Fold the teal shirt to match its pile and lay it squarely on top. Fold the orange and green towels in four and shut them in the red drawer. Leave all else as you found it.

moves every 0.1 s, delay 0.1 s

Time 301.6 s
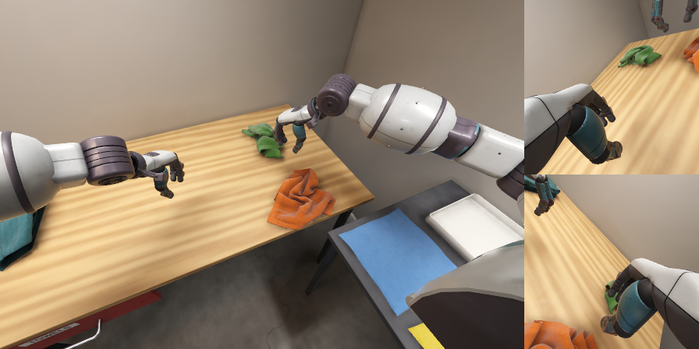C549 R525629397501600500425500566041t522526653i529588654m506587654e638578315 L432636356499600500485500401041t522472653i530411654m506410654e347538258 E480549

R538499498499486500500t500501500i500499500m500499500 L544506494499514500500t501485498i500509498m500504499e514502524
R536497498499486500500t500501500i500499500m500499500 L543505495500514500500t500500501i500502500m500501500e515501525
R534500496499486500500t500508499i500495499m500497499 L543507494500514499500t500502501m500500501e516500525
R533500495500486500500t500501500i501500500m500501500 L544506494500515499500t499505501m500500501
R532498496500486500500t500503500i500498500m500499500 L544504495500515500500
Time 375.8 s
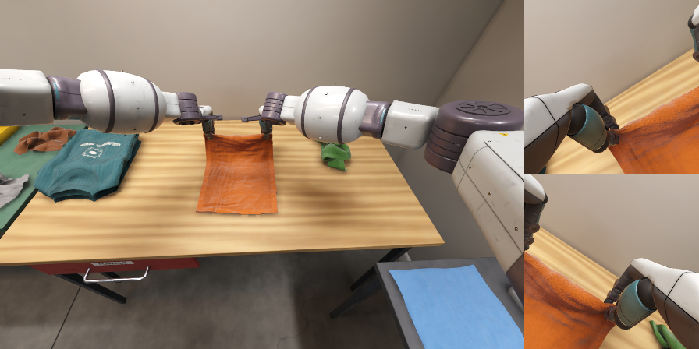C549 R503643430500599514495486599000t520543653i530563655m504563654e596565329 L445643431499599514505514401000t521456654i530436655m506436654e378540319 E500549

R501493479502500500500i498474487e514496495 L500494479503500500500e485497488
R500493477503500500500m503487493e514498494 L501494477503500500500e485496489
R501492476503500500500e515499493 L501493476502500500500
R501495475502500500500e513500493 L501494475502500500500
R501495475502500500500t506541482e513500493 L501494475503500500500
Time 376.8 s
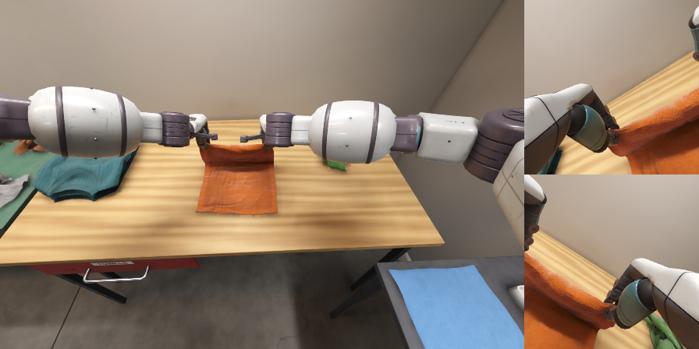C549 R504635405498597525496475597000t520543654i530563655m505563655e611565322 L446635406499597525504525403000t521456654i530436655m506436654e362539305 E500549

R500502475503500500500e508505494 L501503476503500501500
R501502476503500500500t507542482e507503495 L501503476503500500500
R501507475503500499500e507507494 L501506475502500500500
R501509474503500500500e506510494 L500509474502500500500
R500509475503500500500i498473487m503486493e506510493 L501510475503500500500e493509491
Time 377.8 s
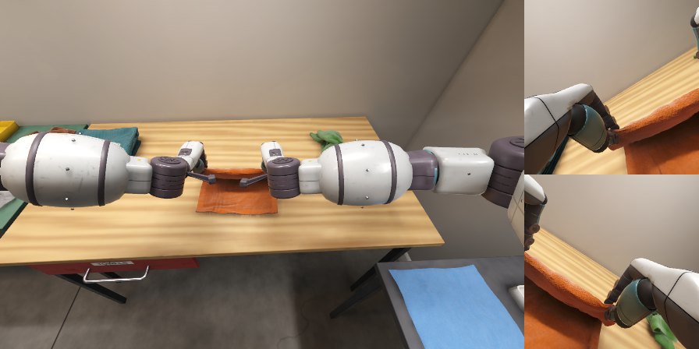C549 R505642379498593536496464593000t519543654i530563655m503562655e619574314 L447642380499593536504536407000t521456654i530436655m506436654e353548295 E500549

R500515484503500500500e500513494 L500515485504500500500e499513497
R501518486504500500500i497473487e499514495 L500518486504500500500
R501520488504500500500 L500521487504500500500
R500522488504500500500t507543481 L501521489504500500500
R500524490504500500500t507544481 L500524490504500501500
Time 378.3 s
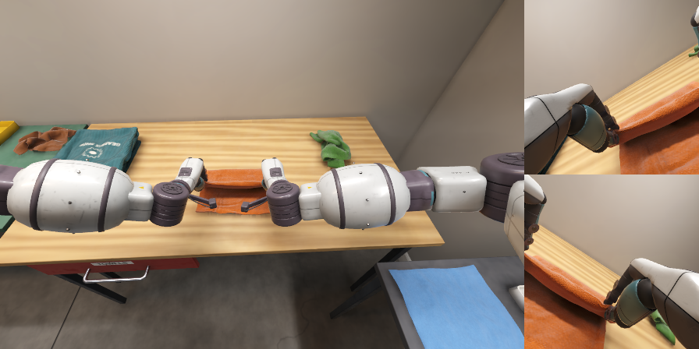C549 R505651371498591542496458591000t520542654i531562655m503562655e619581311 L447651372498591542504542409000t521455654i530436655m506436654e352556293 E500549

R500526491504500500500e496516494 L500525491503500501500e505516502
R501521494503500500500e496512496 L500521494503500500500e505513503
R500514496502500500500e497509497 L500515496e504510502
R501510497501500500500e499506498 L500510497501500500500
hold
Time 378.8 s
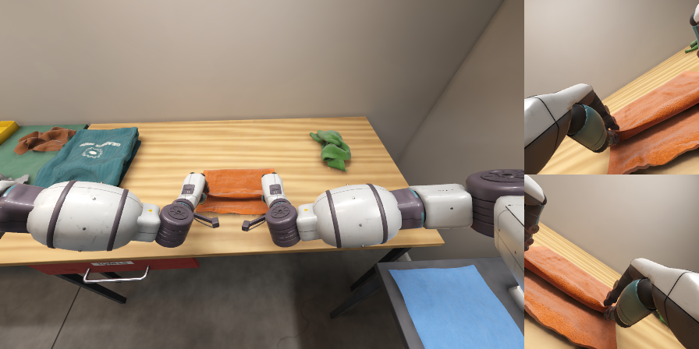C549 R505662367498588547496453588000t520543654i531562655m503562655e617589309 L447662368498588547504547412000t521455654i530436655m506436654e354564293 E500549

Rt507544480
R500500500
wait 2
R500500501 L500500501
L500499502
R500499501
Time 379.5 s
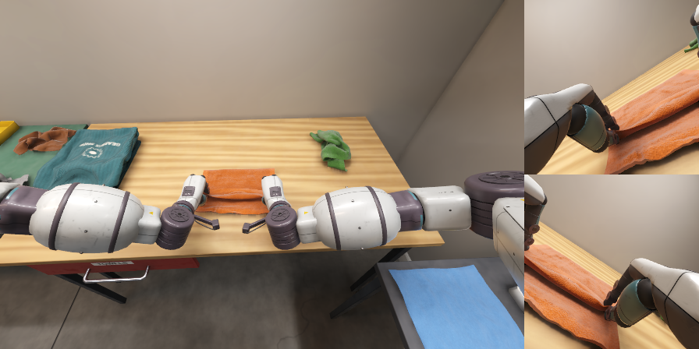C549 R505662367498588548496452588000t520543654i531562655m503562655e617590308 L447663368498588548504548412000t521455654i530436655m506436654e355565294 E500549

hold
hold
hold
R500500500496500500500t506539483i497477489m504489493 L500500499497500500500t505463484i498524489m501510495
R500500499493500500500t504519493i499496497m503502497 L500500499493500500500t503484493i499506496m500496498
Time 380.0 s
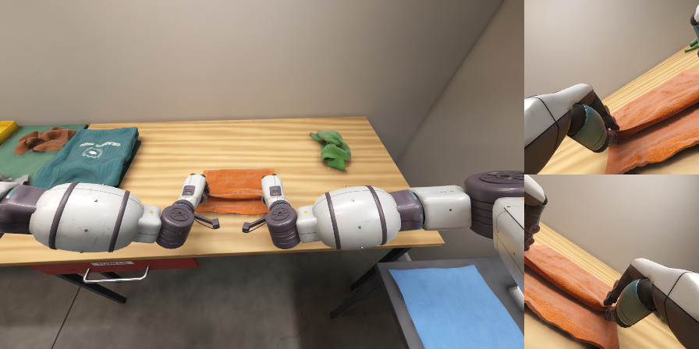C549 R505662367498588547496453588000t520543654i531562655m503562655e617590309 L447662368498588547504547412000t521455654i530436655m506436654e355565294 E500549

R500499499492500500500t502493499i499517501m501520501 L500499499491500499500t501508498i500484500m500481500
R500500498491500499500t501484500i499523501m501524500 L500500499491500499500t500518500i499478500m499484500
R500499499491500499500t501481500i498523500m501523500 L500500498491500500500t501521500i499477499m500480500e500488503
R500499499491500500500t500487500i499515499m501511499 L500499498491500500500t500514501i500486499m500489500
R500500499491500500500t500496500i500505499e500490505 L500499499491500499500t500504500i500495499m500494500
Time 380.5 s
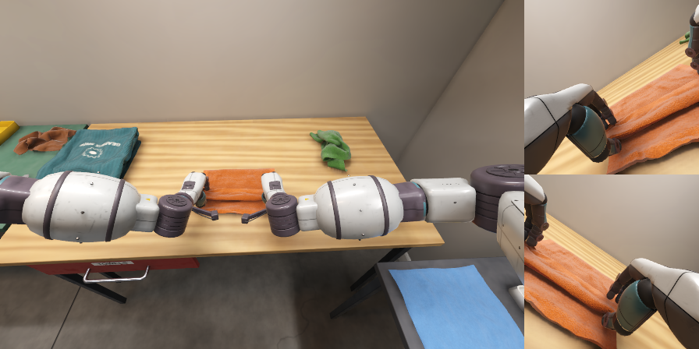C549 R505662366499594533495467594038t521529654i530586655m506588655e618586310 L447663367498594533504533406037t521472653i529413655m506414654e354560294 E500549

R500500498491500500500 L500500499491500499500
R500499499492500499500t500501500m500499500 L500499499492500500500i500501500m500501500
R500499499492500499500 L500499498492500500500t500499500
R500500498491500500500 L500499499491500500500e502487505
R500500498491500500500 L501500499491500499500
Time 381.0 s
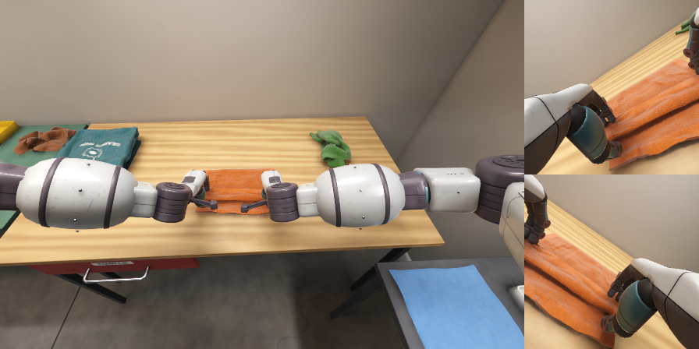C549 R505663364499598518495482598041t521527653i530589655m506588654e618582312 L447663365499598518505518402041t521473653i530412654m506411654e354555295 E500549

R500499499491500500500 L501499499491500499500
R500499499492500500500 L500500498492500500500
R500499500495500500500 L500499499495500500500
hold
hold
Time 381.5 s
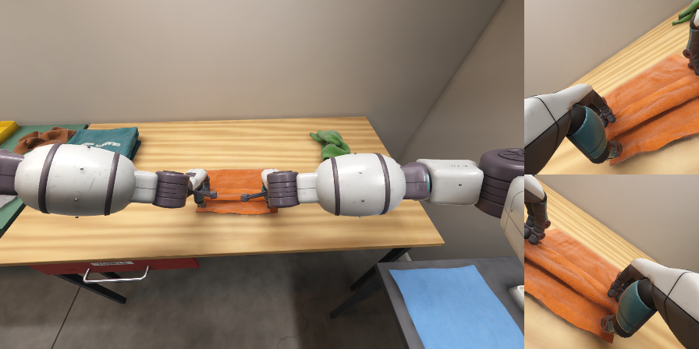C549 R505662363499600505495495600041t521528653i530589655m506588654e618579313 L447663364500600505505505400040t522472653i530412654m506412654e355550297 E500549

hold
R500500500497500499500e497495504 L499500501497500500500
R500500500494500499500e497493505 L500500500494500500500
R499500499491501500500 L500500500491500500500
R499500497489501500500 L500501498489500500500
R500500495490500499500 L501500495489501499500e501497501
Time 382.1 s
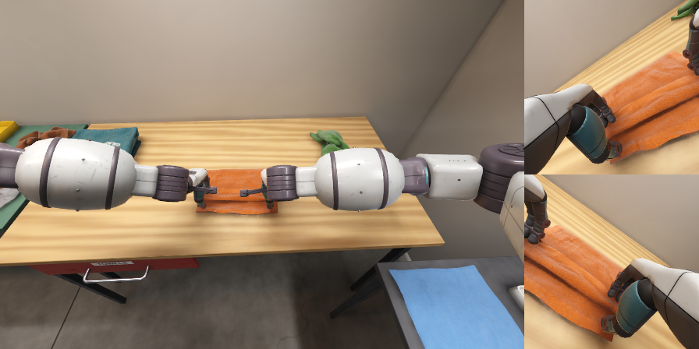C549 R505662363500600497496503600041t521528653i530589655m506588654e617577314 L447662364500600497505497400040t522472653i530412654m506412654e356548298 E500549

R500500492492500499500 L501499492491501499500e499501498
R500501485495500500500 L500500486495500500500
R500500480498500500500e503499498 L501500480
R501501475i500499500e504501497 L501501475
R501501473e504503496 L501501473
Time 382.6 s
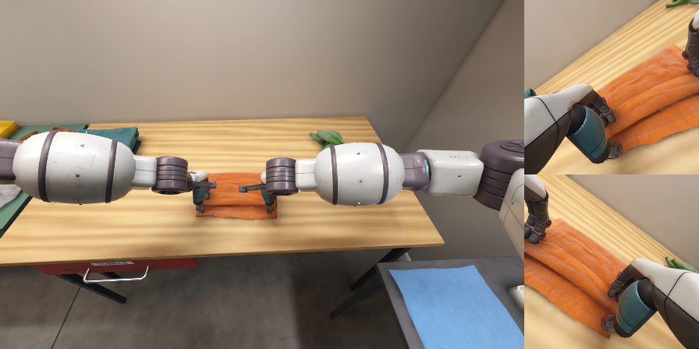C549 R505663356501599485496515599041t521528653i530589655m506588654e617576315 L447663357500599485504485401040t522472653i530412654m506412654e355548297 E500549

R501503473e505505495 L500502473
R501502476e504504496 L501501476
R501500482500500500500 L501499483501500500500i500500501m500500501
R500498488501500500500 L501498488
R501492493502500500500 L501492492502500500500
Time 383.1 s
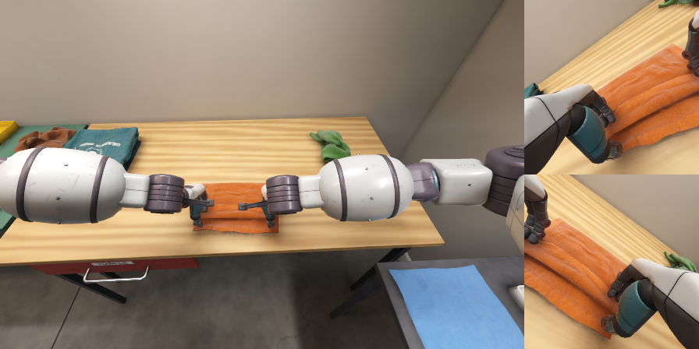C549 R506663344501599486496514599041t521528653i530588655m506588654e619578313 L448663345500599486504486401040t522472653i530411654m506411654e351550293 E500549

R501486494503500500500 L501486493504500500500
R501478496505500500500 L501478495505500500500
R501475496505500500500e503489501 L501475495504500500500m500500499e494490493
R501478497503500500500 L501477497503500500500
R501484499502500499500 L501484499502500500500
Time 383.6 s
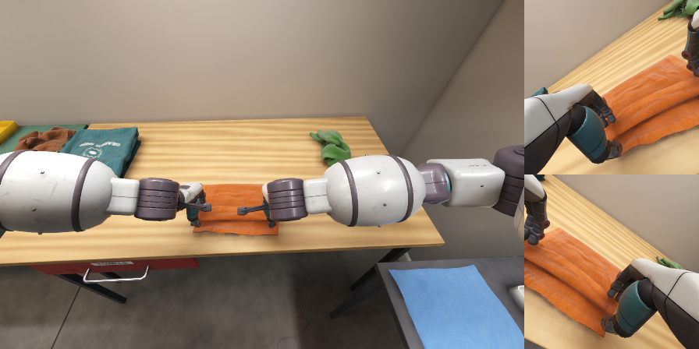C549 R506654341500600493496507600040t521528653i530588655m506588654e621575312 L448654341500600493504493400040t521472653i530412655m506412655e348548288 E500549

R500491500 L500492500
hold
hold
hold
R499500504t500502500i500498500m500499500 L502500504501501500500t500499500i500504499m500501500
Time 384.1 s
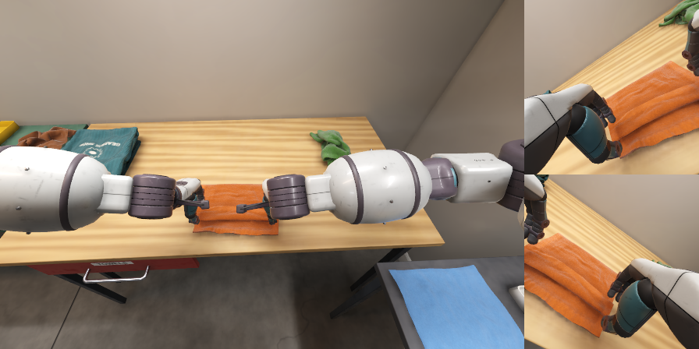C549 R507649340501600495496505600040t521528653i530588655m506588654e622573312 L448649341500600495504495400040t521472653i530412655m506412654e347546287 E500549

R497501509500499501500t500505500i500494500m500495500 L504500510501502500500t500496500i500507499m500505500
R495502514t500509500i500491500m500492500 L505502515500503500500t500492500i500510499m500508500
R495503516500499500500t500511500i500489500m500489500 L505502519500504501500t500490500i500511500m500510500
R495503517501499500500t500510500i500494500m500490500e494497505 L505503519500504500500t500490500i500504500m500510500e508496511
R495503516501499501500t500504500i500495500m500495500 L505504517501504500500t500492500i500504500m500505500
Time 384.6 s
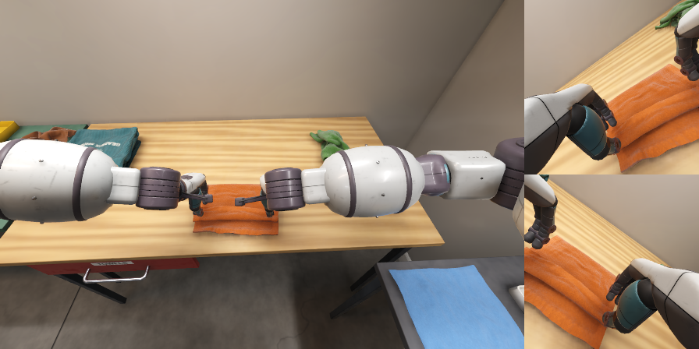C549 R504650346501600495495505600021t521537653i530578655m506579654e620573313 L450650348499600495499495400022t522464653i530423654m506421654e349546290 E500549

R495504513t500503500i500497500m500497500 L505505514501504500500t500497500i500503500m500504500
R496506510500499500500t500504498i500494498m500499499 L504506512501504500500t500502500i500499500m499500500
R497506509t500501500i500499500m500499500 L503506510500503500500t500495498i500504499m500503499
R497507508500499501500t500501500 L502507508500503500500t499500500i500501500m500501500
R498510506 L501510507t500498500
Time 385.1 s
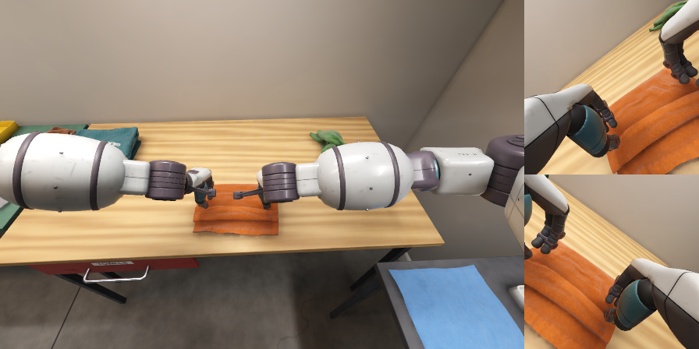C549 R502653353500600495493505600011t522542653i530573654m506574654e617573315 L453653355499600496493496400012t522458652i530426654m506426654e352546294 E500549

R498513505 L501513506t501491498i500505498m500503499
R498516503500500500500e495505502 L501515504499500500500t502481494i500511496m500506498e506505507
R499517503499500500500 L501517504t500502501i500499501m500500501e506505507
R499515503 L500515503t499505502i500497502m500499501e505506505
R499511501 L500512501t499510503i500495502m500496501
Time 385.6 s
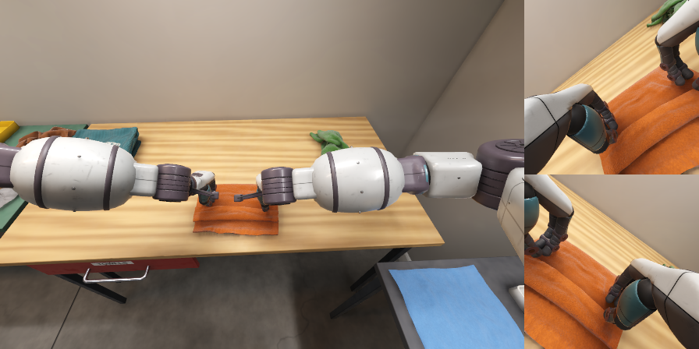C549 R501661355500600494493506600012t522542653i530574655m506574654e616576316 L453661357499600495491495401001t522451651i530430653m506429654e355549298 E500549

R500506500 L500506500m500498500
hold
hold
hold
L500501500499500500500
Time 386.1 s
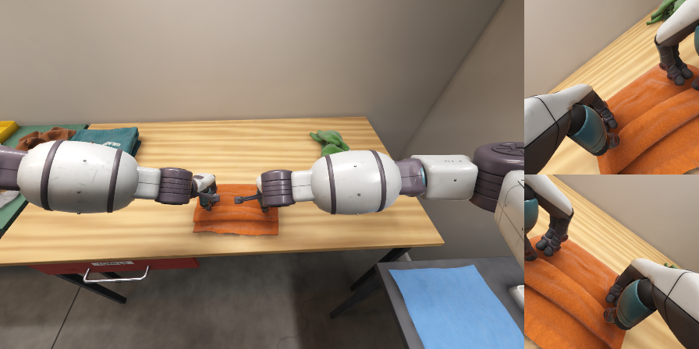C549 R501663355500600494493506600012t522542653i530574655m506574654e615578316 L453663358499600495491495401011t521458653i530427655m506426654e356550298 E500549

hold
L500500500
R500501500
L500501500
R500501499
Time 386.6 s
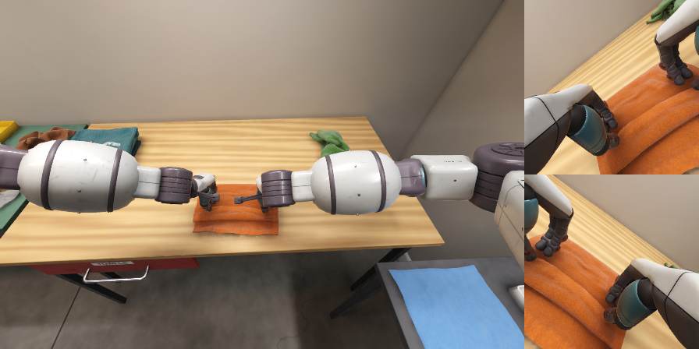C549 R501663355500600494493506600011t522542653i530574655m506574654e615578315 L453663358499600494491494401011t521458653i530427655m506426654e356550298 E500549

R500501500 L500501500
R500502500 L500501500
L500502500
hold
R500501500 L500501500
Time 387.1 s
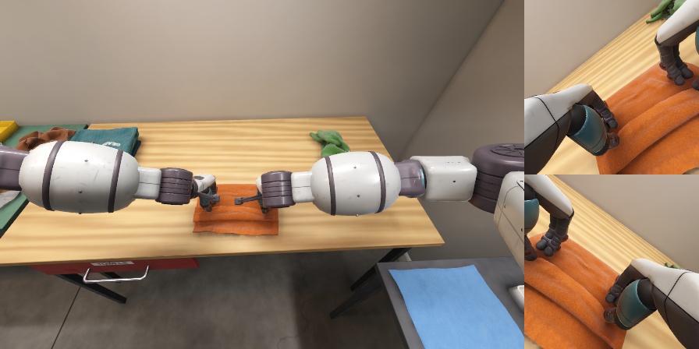C549 R501664355500600494493506600011t522543653i530574655m506574654e615578315 L453664358499600494491494401011t521458653i530427655m506426654e356551298 E500549

Rt500499500 L500501499
L500502499
L500501500
hold
Rt499499501i500500499
hold
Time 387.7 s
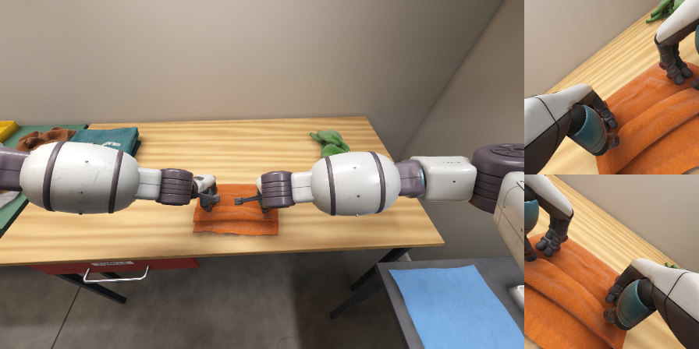C549 R501664355500600494493506600012t521542653i530574654m506574654e615578315 L453664357499600494491494401011t521458653i530427655m506426654e356551298 E500549

R500501499t499495501i500504500m500503500 L500501499t500504500i500496500m500496500
R500502498500500499500t500490500i500507500m500507500 L500502498501500499500t500509500i500493500m500493500
R500503497501500499500t500485499i500510500m500510500 L499502498t500514500i500490500m500490500
R500502497t500481499i500513500m500513500 L499501498501500499500t501518500i500487500m500488500
R500502497t500478499i500517500m500516500 L500501497t501520500i500484500m500485501
R500502497t500477499i500520500m500519500 L500501496501499500500t500521499i500482499m500483500
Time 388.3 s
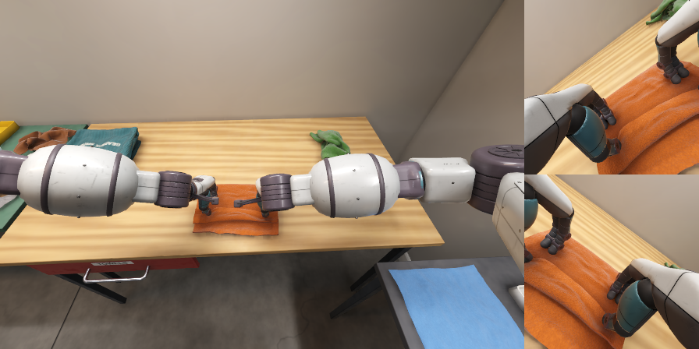C549 R501665354500600495493505600036t521529652i530585654m506585654e615579315 L453665357500600495491495401036t522471653i530415654m506415654e355552298 E500549

R500501498501500500500t501479499i500520500m500520500 L499501497t500521499i500481499m500481500
R501501498t501480499i500520499m500520499 L499501498501500500500t500520498i500480499m500480499
R501501498t500482499i500519499m500519499 L499501498t500519499i500482499m501481499
R501501497t500487499i500518498m500518498 L500501497t500518499i500483499m501482499
R500501497t500499501i500516498m500516499 L500501497t500514499i500492501m501484499
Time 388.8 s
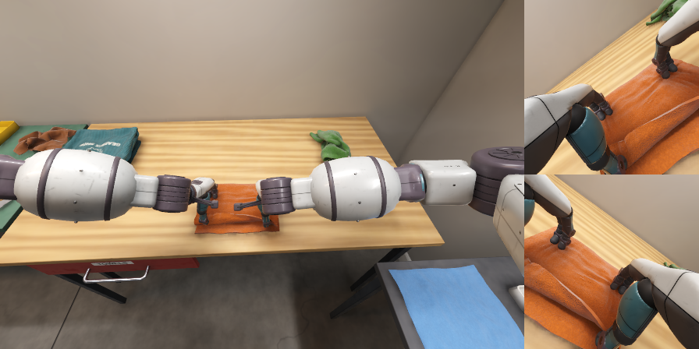C549 R501665352500600496493504600095t522498651i530614653m506614653e615580315 L453665355500600497492497400092t522500651i530387653m506388653e354553296 E500549

R500501497t500503502i500514498m500514499 L500500497t500503501i500495501m500486499
R500501497t500501502i500512498m500512499 L500500497t500498502m500487498
R500500497501500500500t500495502i499511499m500511500 L500500497501500500500t500498502i500496501m499488499
R500500497t500492501i500509499m500510500 L500501497t500503501i500495501m499489499
R500501496t500492499i500498502m500508500 L499500497t500506500i500493499m499491500
